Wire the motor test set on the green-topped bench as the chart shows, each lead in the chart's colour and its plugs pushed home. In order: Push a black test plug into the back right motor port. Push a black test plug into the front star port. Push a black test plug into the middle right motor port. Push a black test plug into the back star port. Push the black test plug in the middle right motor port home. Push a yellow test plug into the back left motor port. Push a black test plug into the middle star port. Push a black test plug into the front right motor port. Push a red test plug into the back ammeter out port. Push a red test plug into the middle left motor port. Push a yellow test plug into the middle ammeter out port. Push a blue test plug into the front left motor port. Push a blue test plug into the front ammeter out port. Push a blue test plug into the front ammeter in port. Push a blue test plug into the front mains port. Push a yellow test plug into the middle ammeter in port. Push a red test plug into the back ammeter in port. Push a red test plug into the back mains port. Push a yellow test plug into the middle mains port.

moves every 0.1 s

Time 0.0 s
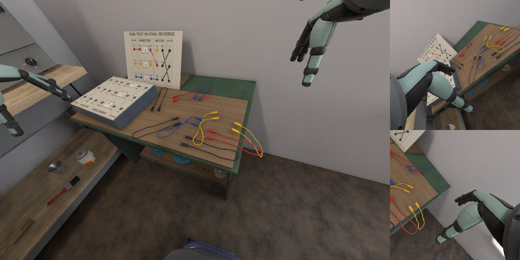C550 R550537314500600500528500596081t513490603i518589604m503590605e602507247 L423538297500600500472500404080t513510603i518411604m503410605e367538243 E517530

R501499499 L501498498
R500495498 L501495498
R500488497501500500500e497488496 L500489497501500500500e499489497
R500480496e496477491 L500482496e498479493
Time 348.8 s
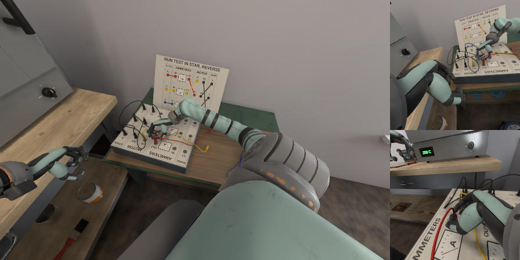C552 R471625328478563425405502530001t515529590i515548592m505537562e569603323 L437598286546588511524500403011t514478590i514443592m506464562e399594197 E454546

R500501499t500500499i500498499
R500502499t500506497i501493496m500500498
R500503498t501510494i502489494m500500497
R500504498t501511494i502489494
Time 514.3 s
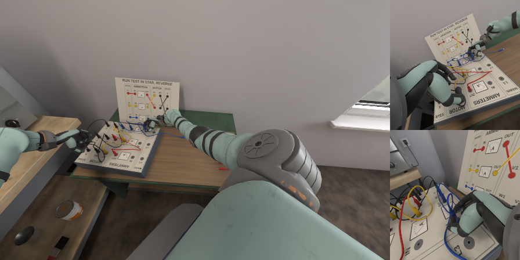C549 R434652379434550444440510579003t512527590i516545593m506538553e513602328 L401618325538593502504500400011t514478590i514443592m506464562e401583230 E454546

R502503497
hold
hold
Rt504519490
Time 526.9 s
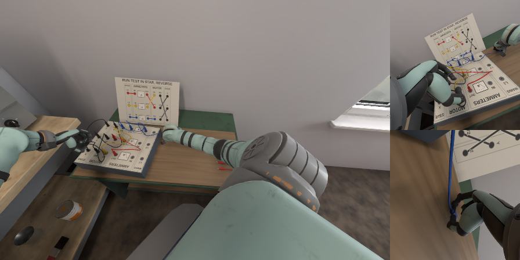C549 R491673382542591503492500600000t514529589i521546592m505538553e538614321 L401617325538593502504500400011t514478590i514443592m506464562e401583229 E454546

R497489499
R492477500e496495505
R487465502e492493507
R482454503t504509496i497490493e487494507
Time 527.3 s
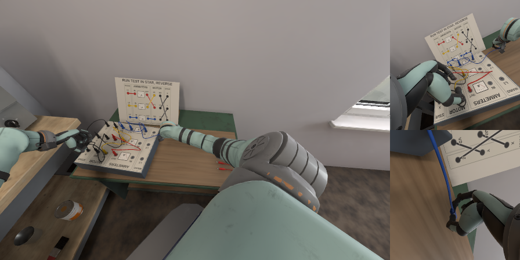C549 R487664382542591504491500600001t515529590i521546592m505538553e537613323 L401618325538593502504500400011t514478590i514443592m506464562e401583229 E454546

R479447502500499500500e483494506
R478444501500499502500e480492506
R478449499499497508500i501491495
R478457496498493515500
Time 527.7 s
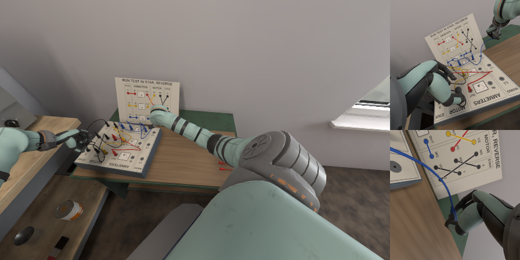C549 R477642383536593504488500599002t518528590i516547591m505537553e531610325 L401618325538593502504500400011t514478590i514443592m506464562e401583229 E454546

R481472495497491521500
R486488495495490523500
R488497496494489524500i499490494
R487499497493489525500
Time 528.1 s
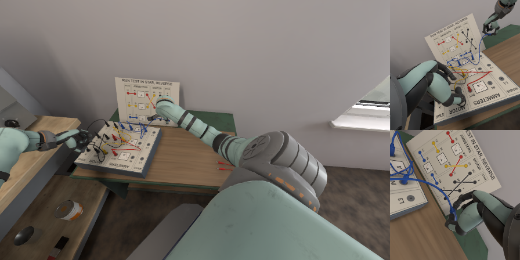C549 R469635381503600500473500596002t517528590i518547592m505537553e538610326 L401618325538593502504500400011t514478590i514443592m506464562e401583229 E454546

R487500496492489525500
R487501496491489524500i501492495
R487501497490489524500
R486501497489489524500
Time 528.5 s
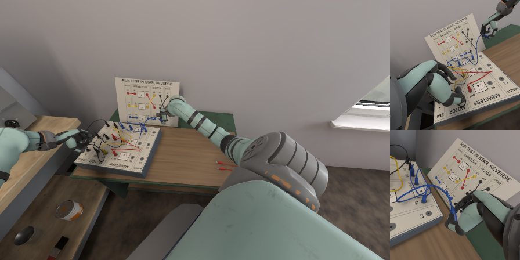C549 R461635379468593484457501590001t518528590i515547591m505537553e546611325 L401618325538593502504500400011t514478590i514443592m506464562e401583229 E454546

R487501497488489523500
R487501498487489523500
R486503498486490522500
R485505497486490520500
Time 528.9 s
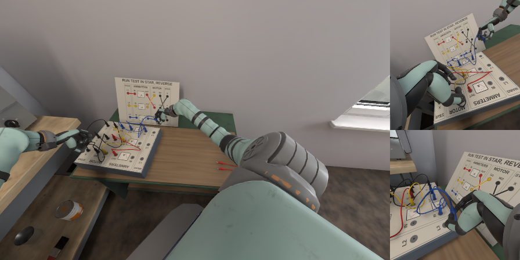C549 R455635378447576463443500582001t518528590i515547591m505537553e544611325 L401618325538593502504500400011t514478590i514443592m506464562e401583229 E454546

R485512497488492516500
R485523497492495511500
R487524496495497507500
R491519495497498504500t499509496
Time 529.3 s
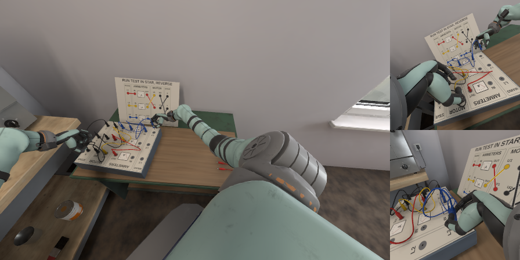C549 R447643377437555445434500575001t518528590i515547591m505537553e533611324 L401618325538593502504500400011t514478590i514443592m506464562e401583229 E454546

R495510497498499502500
R499502498
hold
hold
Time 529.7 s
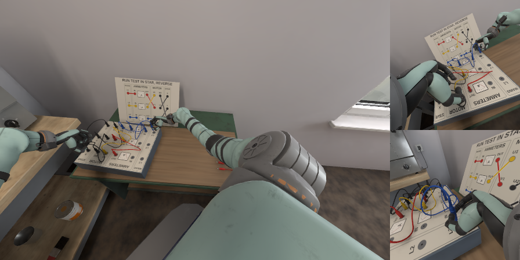C549 R446646376437553443433500574001t517528590i515547592m505537553e530611324 L401618325538593502504500400011t514478590i514443592m506464562e401583229 E454546

R501501499505500504500
R500503499509500508500
R500502499509500509500
R500502498508500508500
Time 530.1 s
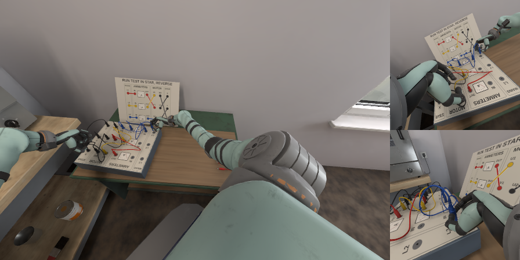C549 R446648376432552448434486574001t517528590i515547592m505537553e529612322 L401618325538593502504500400011t514478590i514443592m506464562e401583229 E454546

hold
hold
hold
R501499499500500502500
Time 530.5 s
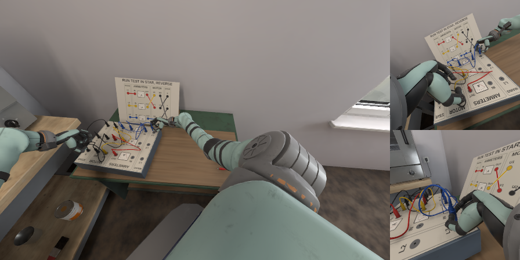C549 R446648376430551450435481573001t517528590i515547592m505537553e528613321 L401618325538593502504500400011t514478590i514443592m506464562e401583229 E454546

R501501500499500504500
R500502499
R500504498
R501504499
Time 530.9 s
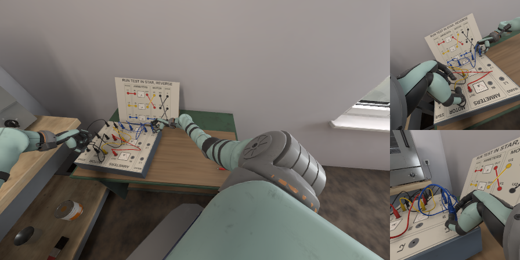C549 R446650376428548450435480573001t517528590i515547592m505537553e526612322 L401618325538593502504500400011t514478590i514443592m506464562e401583229 E454546

R501503498t498509496i502491495
R501503498
hold
hold
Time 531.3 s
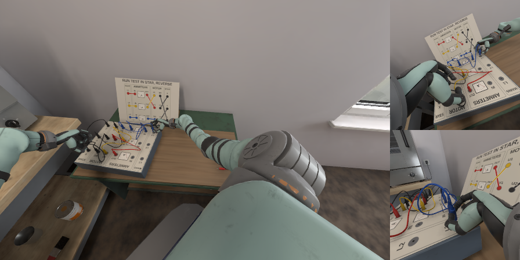C549 R445651377428548450435479573001t518528590i518547591m505537553e525611323 L401618325538593502504500400011t514478590i514443592m506464562e400583230 E454546

hold
R500499499
R500496498
R500494499
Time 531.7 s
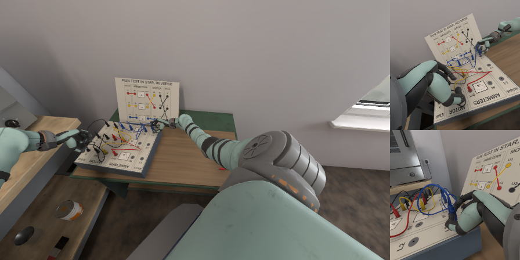C549 R446650377428548450435480573001t517528590i518547591m505537553e526612322 L401618325538593502504500400011t514478590i514443592m506464562e401583230 E454546

R500493499
hold
hold
hold
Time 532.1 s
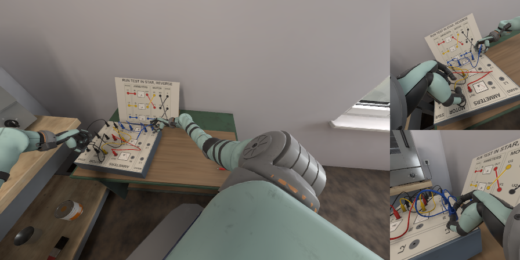C549 R446649377428548450435480573001t514529590i518547592m505537553e527612322 L401618325538593502504500400011t514478590i514443592m506464562e401583229 E454546

hold
R501497498494500492500
R501496498489500484500
R501495498489500483500
